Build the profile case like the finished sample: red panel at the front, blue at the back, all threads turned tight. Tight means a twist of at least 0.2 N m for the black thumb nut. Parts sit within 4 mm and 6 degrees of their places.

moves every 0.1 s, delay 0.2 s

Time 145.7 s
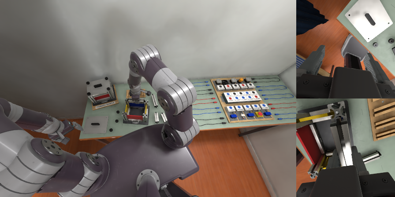C562 R476687349500600500506499600029e496567324 L389669282500600500579500561094e409546266

R501504500
R501504500
R501504499
R501504499
R501504499
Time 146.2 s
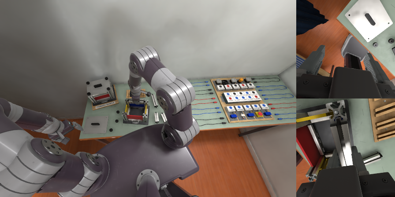C562 R476689349500600500506500600029e495569325 L389669282500600500579500561094e409546266

R501504499
R501504500
R501504500
R501504499
hold
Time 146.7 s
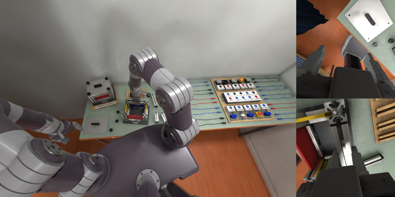C562 R476692349500600500506500600029e494572326 L389669282500600500579500561094e409546266

hold
R501499500
hold
hold
hold
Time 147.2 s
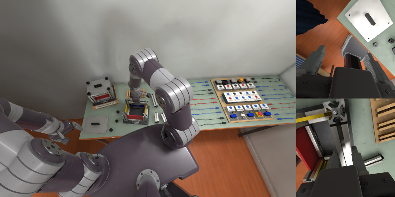C562 R477692349500600500506500600029e494572326 L389669282500600500579500561094e409546266

R501499499500500500515
hold
hold
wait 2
R501493499
R500483499
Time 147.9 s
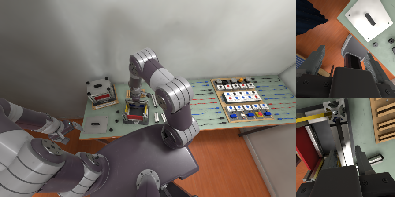C562 R477692349500600500506500600044e494572326 L389669282500600500579500561094e409546266

R503472500500504500500
R509464503500510500500
R521467508500519500500
R533476513500526500500
R542488516500531500500
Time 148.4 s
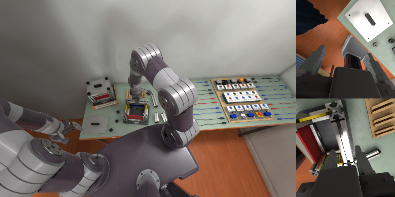C562 R479680350500600501515499599044e500561322 L389669282500600500579500561094e409546266

R545500518500532500500
R544514517499532500500
R540524516500532499500
R534533513500532499500
R528540509500532499500
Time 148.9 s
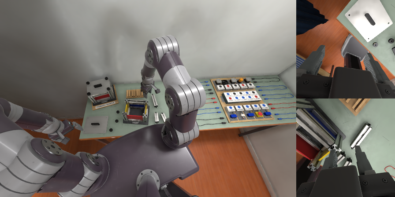C562 R499679359499600500565501576044e513563329 L388669282500600500579500561094e408546266

R520543506500531499500
R513543504501529499500
R507537502501522500500
R504526500501513500500
R502514499501506500500
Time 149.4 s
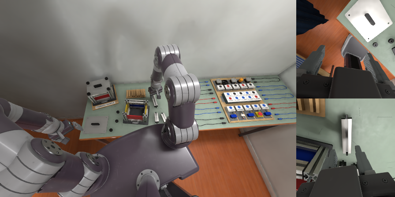C562 R510700364500600499595500532044e517580339 L388669282500600500579500561094e408546265

hold
hold
hold
R500511499
R500522498500499500500
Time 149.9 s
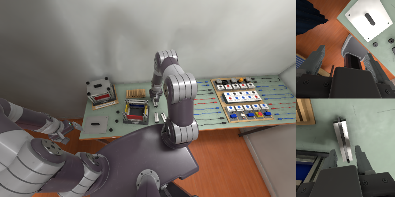C562 R511706364500600500597500524044e517583341 L388669282500600500579500561094e409546266

R500525498
R500521499
R500513499
hold
hold
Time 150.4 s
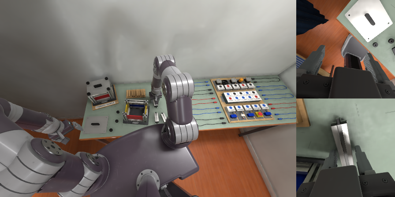C562 R510716363500600500597500525044e516593343 L388669282500600500579500561094e409546265

R501499499500500500476
hold
hold
hold
hold
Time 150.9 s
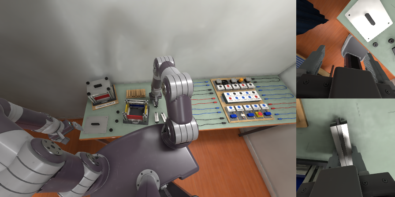C562 R510717364500600500597500525029e516593343 L388669282500600500579500561094e409546266

hold
R500487499
R500473500
R500458500
R500449499500499500500
R498446497500496500500
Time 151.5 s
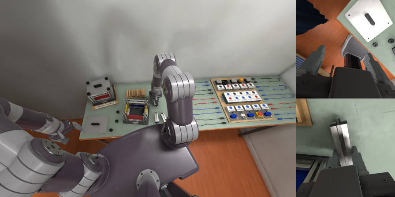C562 R510707363500600500597500525029e516584340 L388669281500600500579500561094e409546265

R494448493500492500500
R487453484499484500500
R480457476499477500500
R475461470499473500500
R471464466499472500500
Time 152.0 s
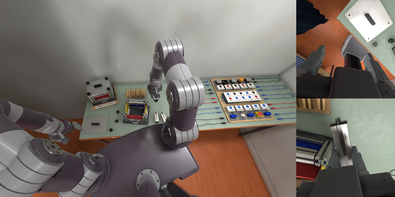C562 R505681358500600501589500545029e515561328 L388669282500600500579500561094e408546266

R469469464499472500500
R468473463499472500500
R467479461499472500500
R466487459499472501500
R466500459499472501500
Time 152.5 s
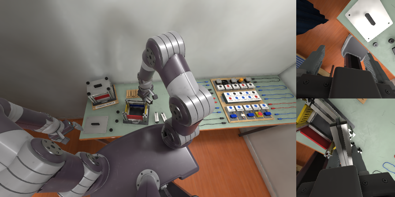C562 R491667341501600501560499580029e509550314 L388669282500600500579500561094e409546266

R468513462499473501500
R476530471499473500500
R485540481499475501500
R494537490500484501500
R499527496500494501500
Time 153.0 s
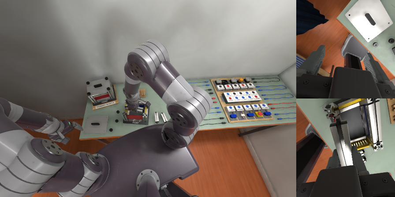C561 R476673323502600501515499599029e498551305 L388669282500600500579500561094e409546266

R501514499
hold
R501499499
hold
hold
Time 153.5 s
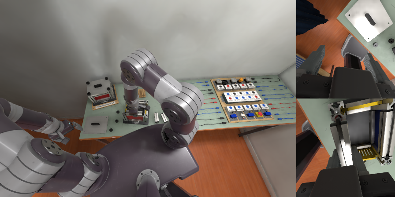C562 R475683322500600500506500600029e491560309 L389669282500600500579500561094e409546266

R500501499
R500503499
R501504499
R501504499
R501504499
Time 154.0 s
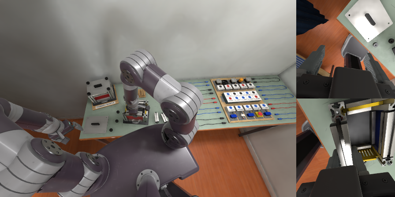C562 R475685321501600500506500600029e491561309 L389669282500600500579500561094e409547266

R501504499
R502504499
R502504499
R501504499
R501504499
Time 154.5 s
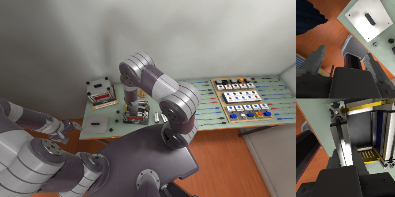C562 R475687321501600500506500600029e490563310 L389669282500600500579500561094e409547266

R501504499
R501504500
R501504500
R501504499
R501504499
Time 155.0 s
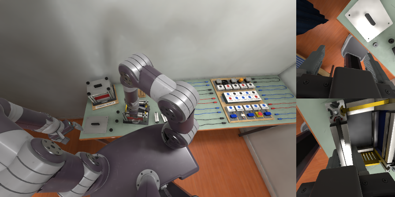C562 R475690322501600500506500600029e488566311 L389669282500600500579500561094e409547266

R501504499
R501504499
R501503499
R501502499
hold
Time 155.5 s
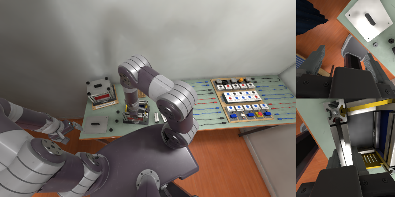C562 R475693321501600500506500600029e487568312 L389669282500600500579500561094e409547266

hold
R501499500
hold
hold
hold
R501499499500500500515
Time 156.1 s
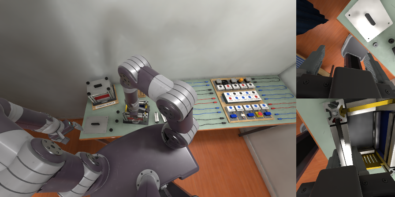C562 R474693322500600500506500600029e487568312 L389669282500600500579500561094e409546266

hold
hold
R502493499
R502484499
R501472499
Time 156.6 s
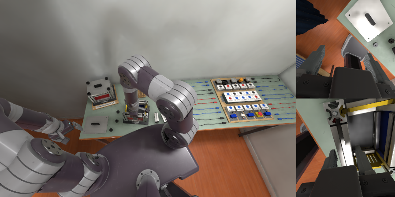C562 R474692321501600500506500600044e488567311 L389669282500600500579500561094e409546266

R501463499
R501461500
R501465500
R501478499
R500490499
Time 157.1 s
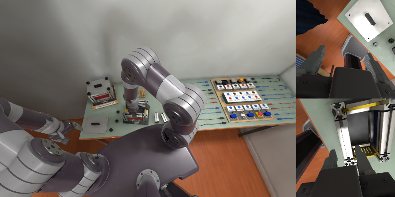C561 R475676321500600501506499600044e495553305 L389669282500600500579500561094e409547266

R500498500
hold
hold
hold
B499499500
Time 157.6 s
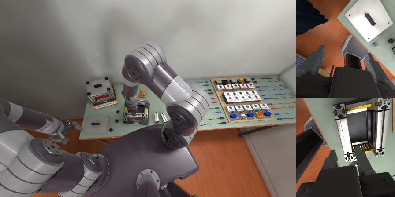C562 R475672321501600500506500600044e496552304 L389669282500600500579500561094e409547266

B496491500
B490479500
R505499499500500501500 B484467501
B479457501
B475448500
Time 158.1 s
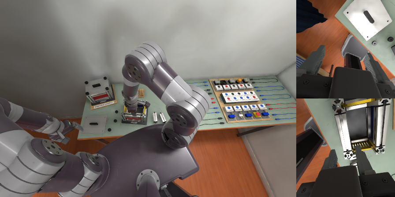C562 R476673321501600500506500600044e498551304 L390670282501600500579500561094e410546266

B473444500
B473444501
B475448501
B477453501
B482462500
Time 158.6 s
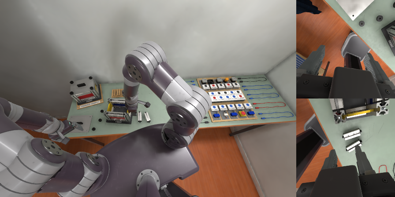C561 R474672321500600500506500600044e495551304 L388669282500600500579500561094e408547266

B487474500
B494488500
hold
hold
hold
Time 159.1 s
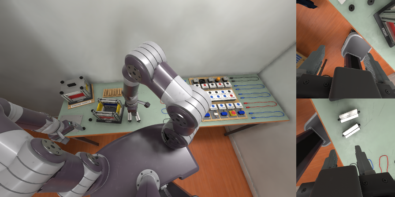C561 R474672321500600500506500600044e494551304 L387669282500600500579500561094e407547266

hold
hold
hold
hold
hold
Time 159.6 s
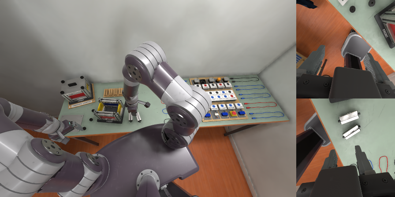C562 R475672321500600500506500600044e496551304 L388669282500600500579500561094e408546266

hold
hold
R503511502500510500500
R504523504500521500500
R504530506500530500500
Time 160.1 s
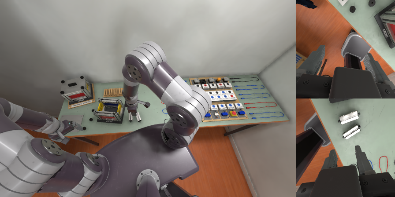C561 R475674322500600500511500599044e496553305 L388669282500600500579500561094e409547266

R504532506501535500500
R504533506501536500500
R504534506501537500500
R504533506501537501500
R504533506501536501500
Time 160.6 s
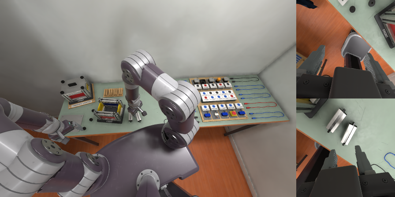C562 R476692325501600500566499575044e489567314 L389669282500600500579500561094e409546266

R504529505500530500500
R503525504500523500500
R502514502501513501500
R502504500501505501500
hold
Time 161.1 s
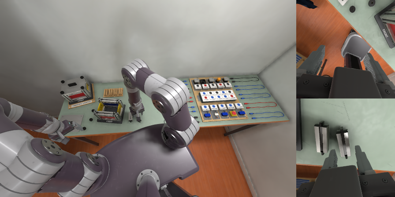C562 R477706328500600500594500535044e487580320 L389669282500600500579500561094e409546266

R501499499
R500500499
R500504498e501506496 Le499500500
R499509496e500511495 Le498500500
R499516496500499500500e499517497 Le498500501
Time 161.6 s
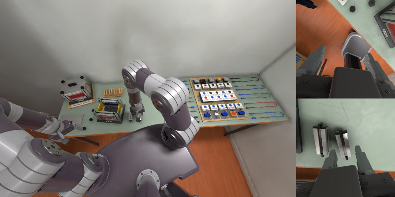C562 R477706328500600500594500534044e486580320 L389669282500600500579500561094e409546266

R500521498e499522499 Le498499501
R501520499500500500500e500520499 Le498500501
R501514500e501515499 Le498500501
R501507499
hold
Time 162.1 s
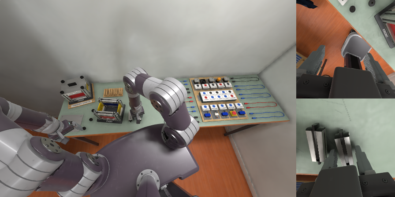C562 R477715327500600500594500535044e487590318 L389669282500600500579500561094e408546266

hold
R501499500500500500476
hold
hold
hold
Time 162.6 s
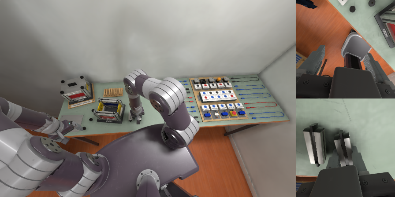C562 R477716327500600500594500535029e487590318 L389669282500600500579500561094e408546267

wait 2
R501489499
R500476499500501500500
R498463500500504500500
R496456501500507500500
R490452503500509500500
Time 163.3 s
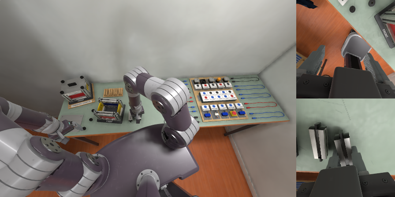C562 R477710326500600500594500534029e487586317 L389669282500600500579500561094e408546266

R485452504500510500500
R478455505499510500500
R472459506499510500500
R466465508499510500500
R461471509500510500500
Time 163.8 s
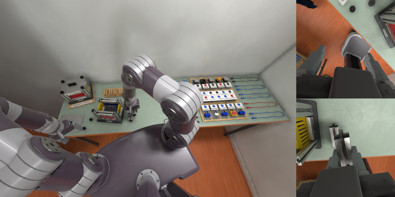C561 R468686329500600500598500518029e491566311 L388669282500600500579500561094e408546267

R456480510500510500500
R455489511500510500500
R459503509500509501500
R466514507500507501500
R481519504500504501500
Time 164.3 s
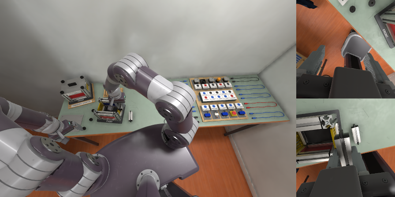C562 R445675334501600500600499498029e483566309 L389669282500600500579500561094e408546267

R494517502
R501510500
hold
hold
hold
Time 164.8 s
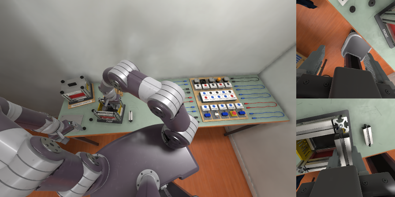C562 R439682335500600499600500494029e478573311 L389669282500600500579500561094e408546266

R501500499
R501501499501501500500
R501503498
R501504498501500500500
R501504499
R502504499
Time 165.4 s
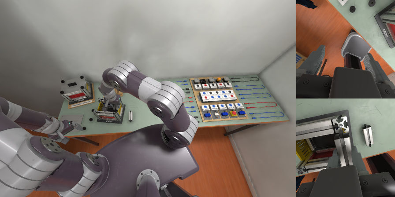C562 R439684334500600500600500493029e477574310 L389669282500600500579500561094e408546266

R502505499
R502505499
R501504500
R501504500
R501504500
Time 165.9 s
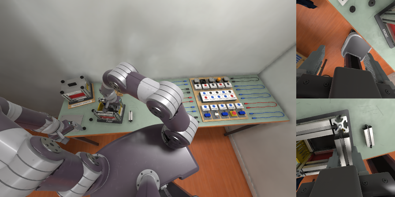C562 R439686334500600501600500494029e477576311 L389669282500600500579500561094e408546266

R501504499
R501505499
R501505500
R501504500
R502506499
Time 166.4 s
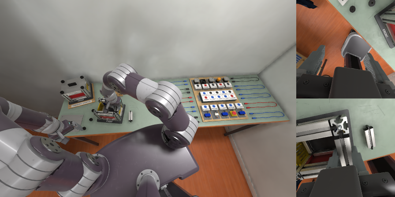C562 R439689334500600501600500494029e476577311 L389669282500600500579500561094e408546266

R502499500
hold
hold
hold
hold
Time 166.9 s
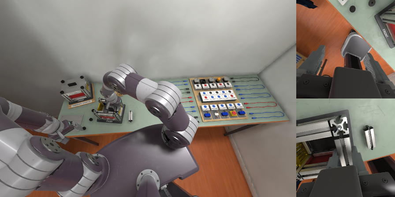C562 R439689335500600501600500494029e476577311 L389669282500600500579500561094e408546266

hold
R502500499
R503501499
R504501499
R504502499
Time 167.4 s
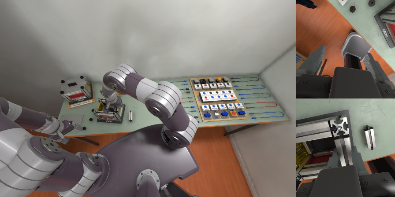C562 R439689335500600501600500494029e476577311 L389669282500600500579500561094e408546267

R502501499
R501500499
R500500499
hold
hold
